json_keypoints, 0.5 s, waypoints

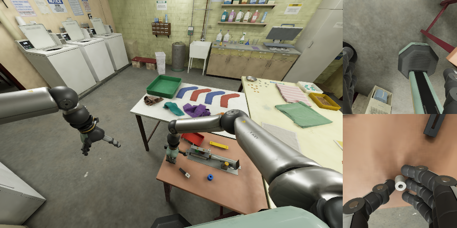R 498 -79 881, -6 3 -100, -88 48 6, 12, tips 0 -15 145, 23 11 146, 0 15 147, -23 9 146. L 498 285 1131, 0 0 -100, 0 -100 0, 126, tips 0 76 145, 23 -74 147, 0 -74 147, -23 -74 147. Base. Camera 138 -12 1656, 72 -12 -69, -16 -99 0
{"right": {"points": [504.9, -83.1, 1001.1, 512.0, -86.9, 880.3, 484.4, -71.8, 882.3], "thumb": [0.0, -14.7, 145.1], "index": [23.0, 10.9, 145.7], "middle": [0.0, 14.6, 147.5], "ring": [-23.0, 9.1, 145.9]}, "left": {"points": [498.6, 285.2, 1251.4, 498.4, 212.0, 1131.5, 498.4, 358.1, 1131.4], "thumb": [0.0, 75.7, 144.9], "index": [23.0, -74.1, 146.5], "middle": [0.0, -74.1, 146.5], "ring": [-23.0, -74.1, 146.5]}, "base": [0.0, 0.0, 0.000]}

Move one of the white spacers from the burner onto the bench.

{"right": {"points": [505.0, -83.8, 999.9, 513.8, -87.7, 879.0, 482.8, -70.6, 881.4], "thumb": [0.0, -16.6, 145.3], "index": [23.0, 12.9, 145.6], "middle": [0.0, 17.0, 147.8], "ring": [-23.0, 11.1, 145.9]}, "left": {"points": [498.9, 285.0, 1251.3, 498.6, 212.0, 1131.2, 498.6, 358.1, 1131.3]}}
